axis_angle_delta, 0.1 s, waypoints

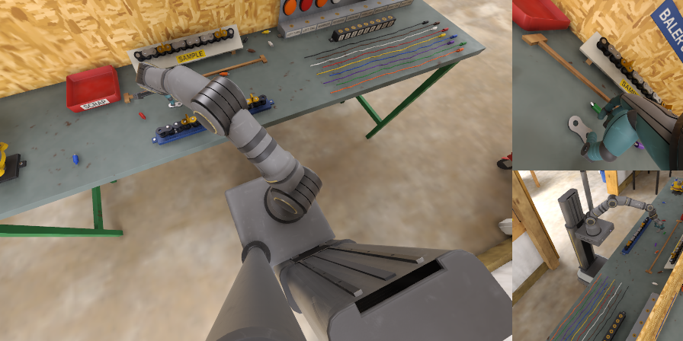R 606 252 29, 0 0 -100, 98 -20 0, 16, tips 14 20 90, 14 59 91, 6 36 63. Base. Camera -8 139 577, 34 -14 -93, -37 -93 0

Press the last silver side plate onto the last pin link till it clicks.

position: 0.2 0.7 -3.0; gripper: 1.5; thumb: 0.0 0.0 0.0; index: 0.0 0.0 0.0; middle: 0.0 0.0 0.0
base: 0.0 0.0 0.0
